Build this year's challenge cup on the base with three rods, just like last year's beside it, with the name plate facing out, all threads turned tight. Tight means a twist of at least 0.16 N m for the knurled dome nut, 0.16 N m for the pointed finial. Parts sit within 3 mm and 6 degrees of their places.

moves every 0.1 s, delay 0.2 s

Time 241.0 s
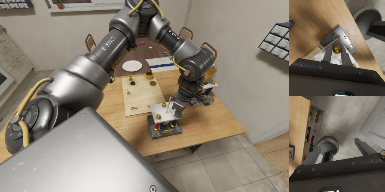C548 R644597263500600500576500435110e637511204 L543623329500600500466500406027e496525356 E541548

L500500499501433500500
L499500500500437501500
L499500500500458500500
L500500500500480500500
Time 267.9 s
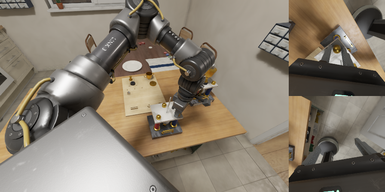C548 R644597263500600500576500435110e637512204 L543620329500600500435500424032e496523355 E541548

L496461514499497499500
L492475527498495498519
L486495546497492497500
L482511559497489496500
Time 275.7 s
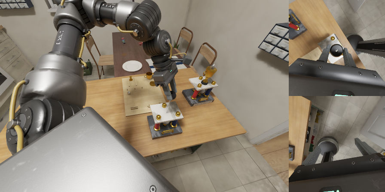C548 R644598263500600500576500435110e637512204 L530590331536590476445500417040e445521365 E541548

L499499501
hold
hold
L500500500
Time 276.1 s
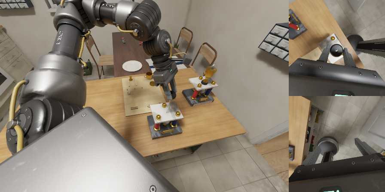C548 R644598263500600500576500435110e637512204 L530590331536590476445500416040e445521365 E541548

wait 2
L500501500
L501502499
L501504499
L501505500
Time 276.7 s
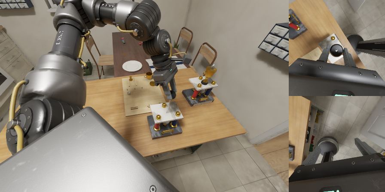C548 R644598263500600500576500435110e637512204 L530591331536590476445500416040e445521365 E541548

L500506500
L500506500
L499506500
L500506500
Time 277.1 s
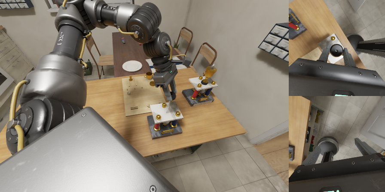C548 R644598263500600500576500435110e637512204 L531593331536590476445500417040e446522365 E541548

L500506500
L500505500
L500504500
hold
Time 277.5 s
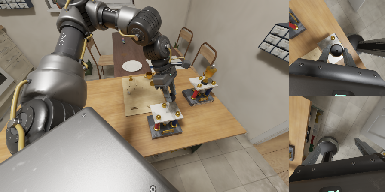C548 R644598263500600500576500435110e637512204 L531595331536590476445500417040e446523366 E541548

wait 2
L499502500
L498501499
L497501499
hold
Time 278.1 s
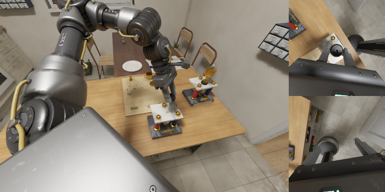C548 R644598263500600500576500435110e637512204 L530595331537590476445500417040e446523366 E541548

L499501500
L500501501
L500501501
hold
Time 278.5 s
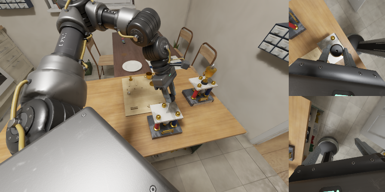C548 R644598263500600500576500435110e637512204 L530595331536590476445500417040e446524366 E541548

hold
L500509500
L500518500
L500530500
L500538501
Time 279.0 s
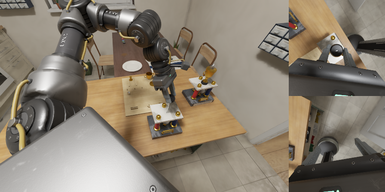C548 R644598263500600500576500435110e637512204 L530600331536590476445500417040e447526367 E541548

L500543501e506525507
L500543500e507525506
L500539500e506523505
L499534501e504521504
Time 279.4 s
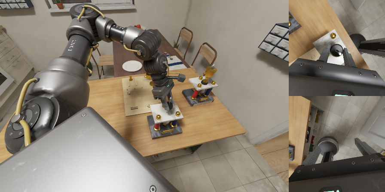C548 R644598263500600500576500435110e637512204 L531616331536590476445500417040e449535369 E541548

L500522501
L500512500
hold
hold
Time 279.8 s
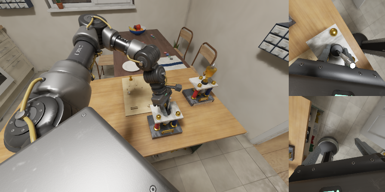C548 R644597263500600500576500435110e637511204 L530623331536590476445500417040e451541370 E541548

hold
hold
L500500501500500500510
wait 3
L500499500
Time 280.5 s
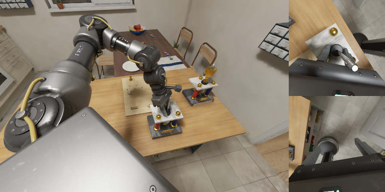C548 R644597263500600500576500435110e637511204 L531623331536590476445500417050e451541370 E541548

L499492500
L498485501500499500500
L494480510500497500500
L488481522500494500493
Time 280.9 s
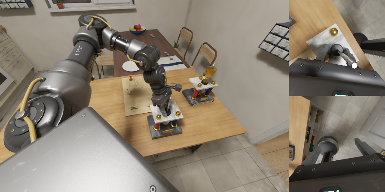C548 R644597263500600500576500435110e637511204 L530620332536590476446500416050e450539370 E541548

L479491539500489500500
L472503551500486500500
L467512559500484500497e453511493
L466515562500483500500e458510491
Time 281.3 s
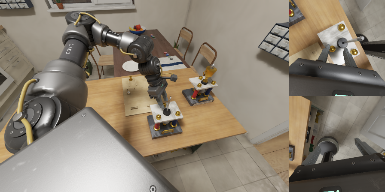C548 R644597263500600500576500435110e636511204 L523617345539590481456500410043e437539369 E541548

L466515562500483500500
L467516562500483500500
L467515562501483500500
L466516562501483500500
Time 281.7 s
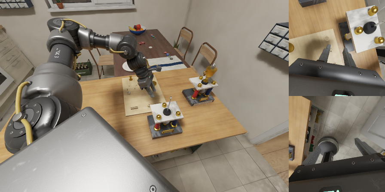C548 R644597263500600500576500435110e637511204 L510622368543590489477499403040e422543365 E541548

L466516563501483500500
L467516562500483500500e492505497
L466515563500482501500
L467514563501483501500
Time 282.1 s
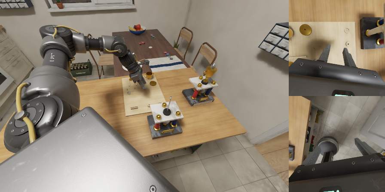C548 R644597263500600500576500435110e637511204 L497629392544590499500499400040e416547363 E541548

L467515562501483500500
L467516563501483500500
L466516563501482500500
L468516561501483500500
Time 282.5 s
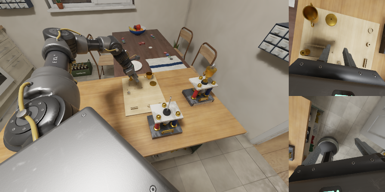C548 R644597263500600500576500435110e637512204 L483635419543590510525499403040e417550364 E541548

L472519555501485500500
L478520544501488501500
L486520529501492501500
L494516515
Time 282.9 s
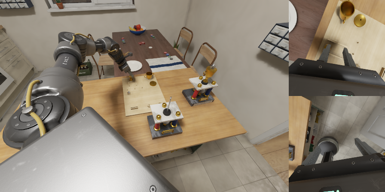C548 R644597263500600500576500435110e637511204 L473642437540590517541499409040e427556367 E541548

L499510505500498500500
hold
hold
hold
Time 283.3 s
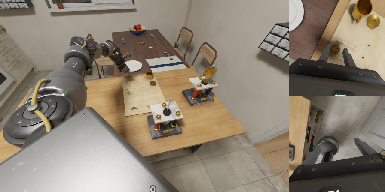C548 R644597263500600500576500435110e637512204 L471646441539590519545499411040e432560368 E541548

hold
hold
L501500499
hold
hold
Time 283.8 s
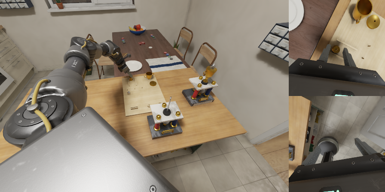C548 R644597263500600500576500435110e637512204 L471646441539590519545499411040e432560368 E541548

hold
L501507500
L501514500
L501518499
L500516499
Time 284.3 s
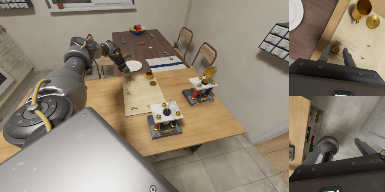C548 R644597263500600500576500435110e637512204 L471647441539590519545499411040e433561369 E541548

L500510500
hold
hold
L500499499500500500493
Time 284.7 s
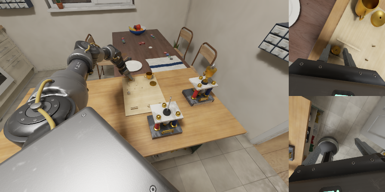C548 R644597263500600500576500435110e637511204 L471653441539590519545499411040e434564368 E541548

hold
hold
L500500500500500500493
hold
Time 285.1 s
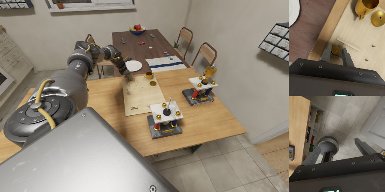C548 R644597263500600500576500435110e637512204 L471653441539590519545499411027e434564368 E541548

L500500500500500500493
hold
L500500500500500500493
hold
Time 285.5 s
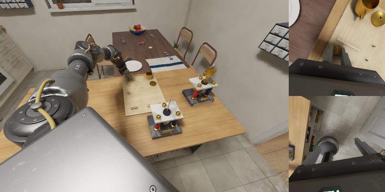C548 R644597263500600500576500435110e637512204 L471653441539590519545499411022e434564368 E541548

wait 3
L501494498
L503486493501501500500
L509476482501504500500
L516468470500507500500
L523465458499509500500
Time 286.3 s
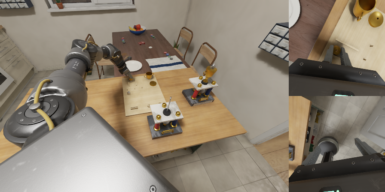C548 R644597263500600500576500435110e637511204 L473648438539590519543500410022e429560367 E541548

L527465450499510500500e472474490
L530466446499511500500
L530467445499512500500
L530467445499512500500
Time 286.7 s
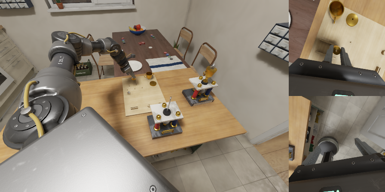C548 R644597263500600500576500435110e637512204 L482635421541590514532500405022e418551364 E541548

L530467445499512500500
L530466444499511500500
L530466445499511500500
L530466445499511500500
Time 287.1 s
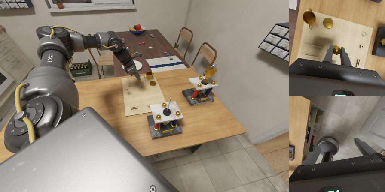C548 R644597263500600500576500435110e637511204 L494622400543590508517500401022e413546362 E541548

L530467445499512500500e509482502
L530467445499512500500
L530467445499512500500
L531466444499512500500
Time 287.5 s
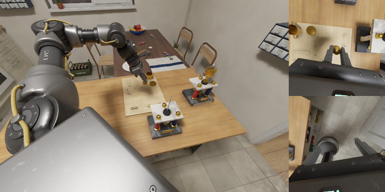C548 R644597263500600500576500435110e637511204 L505610379544590501502500400022e415540362 E541548

L531466444499512500500
L530466445499511500500e530473504
L530467445499511500500e532471503
L530466445499511500500e536469501
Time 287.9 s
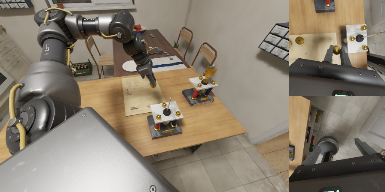C548 R644597263500600500576500435110e637512204 L516597358543590495487500401022e425532364 E541548

L529468446500511500500e538469499
L526476453500510500500e536474498
L521487461499508500500e531482498
L513498476499505500500
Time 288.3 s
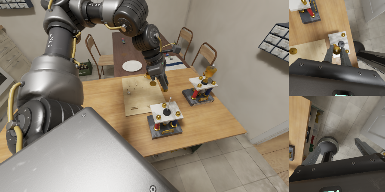C548 R644598263500600500576500435110e637512204 L528585336542590488472500404022e439520364 E541548

L506504488499503500500
L501505497
hold
L500501500
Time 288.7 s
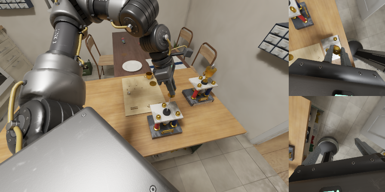C548 R644597263500600500576500435110e637512204 L531585331541590486469499405022e444518364 E541548

hold
hold
hold
hold
